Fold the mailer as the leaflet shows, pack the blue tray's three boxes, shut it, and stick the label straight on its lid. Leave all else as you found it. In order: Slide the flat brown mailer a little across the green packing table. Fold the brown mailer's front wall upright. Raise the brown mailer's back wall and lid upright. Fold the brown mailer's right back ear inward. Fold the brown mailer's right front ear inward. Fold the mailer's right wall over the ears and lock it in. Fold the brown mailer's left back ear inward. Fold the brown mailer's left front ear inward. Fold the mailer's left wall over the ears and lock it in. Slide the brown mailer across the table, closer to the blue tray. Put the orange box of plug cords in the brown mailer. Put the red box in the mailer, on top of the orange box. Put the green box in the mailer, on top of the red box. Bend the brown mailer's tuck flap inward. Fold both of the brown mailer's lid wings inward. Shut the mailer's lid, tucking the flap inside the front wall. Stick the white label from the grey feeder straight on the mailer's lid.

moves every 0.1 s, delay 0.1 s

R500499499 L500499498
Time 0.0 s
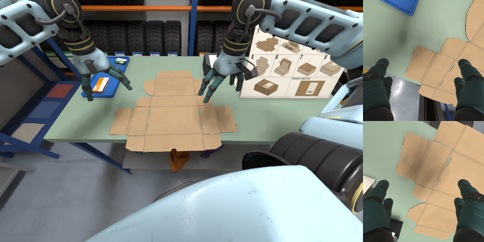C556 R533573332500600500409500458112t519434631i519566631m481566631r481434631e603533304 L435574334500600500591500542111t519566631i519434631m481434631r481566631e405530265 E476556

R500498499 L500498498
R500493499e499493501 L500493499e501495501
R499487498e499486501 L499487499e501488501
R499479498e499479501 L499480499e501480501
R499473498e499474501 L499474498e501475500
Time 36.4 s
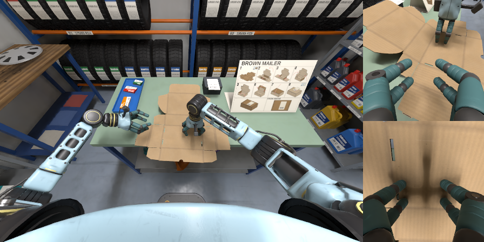C555 R516648337500600500400500498055t519464631i519535631m481538631r481463631e574596288 L455627339580552529533502406037t519527630i519473630m481474631r481526630e394599248 E500555

L517516476526506527500m500495501
Rm500497501 L521516474525506528500r500503500
L527515472524505529500e503503477
Rm500496500r500503500 L535514468523504530500e517516475
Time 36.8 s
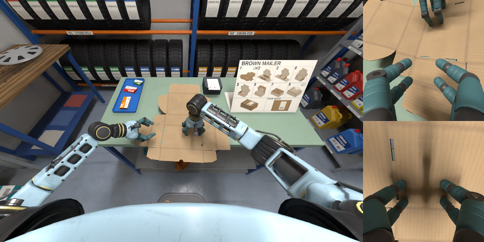C555 R516648337500600500400500498055t519464631i519535631m481538631r481464631e573596288 L461634330562565543518542411039t519528631i519473631m481472631r481527631e391596240 E500555

Ri500506500 L545511464520501531500
Rm500496500 L553508461518497533500
L557506456516492532500
Rt500501500i500507501m500495500 L556505449514488530500
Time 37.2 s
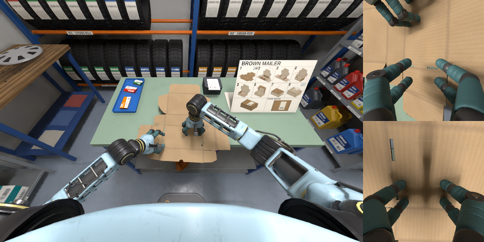C555 R516648337500600500400500498056t519463631i519536631m481538631r481465631e574596288 L475640318538572558497563423039t519528631i519472631m481472631r481528631e400604231 E500555

Rr500501500 L546507438511484523500e566519451
L534510433508481515500e549503447
Ri500505501 L523520454506484508500
Ri500504501m500494501r500500501 L515531485503488504500
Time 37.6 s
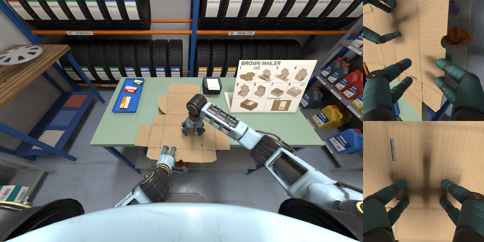C555 R515648337500600500400500497057t519464631i519538631m481537631r481466631e573596288 L488643299510571570494571429039t519528631i519472631m481472631r481528631e420612217 E500555

Rm500495500 L510528514
Rm500495500r500499501 L506518529
Ri500503501m500495500 L503507526
hold
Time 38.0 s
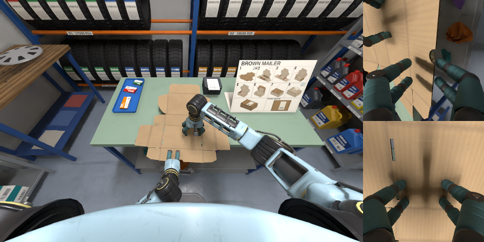C555 R515648337500600500400500497057t519464631i519537631m481536631r481465631e573596288 L491650302502569572497572431039t519528631i519472631m481472631r481528631e429614215 E500555

Rr500499501
Rr500498501
hold
Ri500503501
Rt499500501i500502501m500497500 L500495501
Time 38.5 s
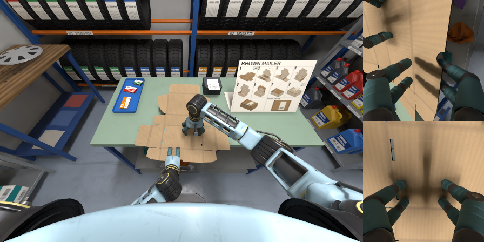C555 R515648337500600500400500497057t519464631i519537631m481535631r481465631e573596288 L491650304502570572497572430039t519528631i519472631m481472631r481528631e430615218 E500555

L500482500
Rr500497501 L500470503
Ri500502500r500497500 L501463510
Rm500498500 L501462519r500499500
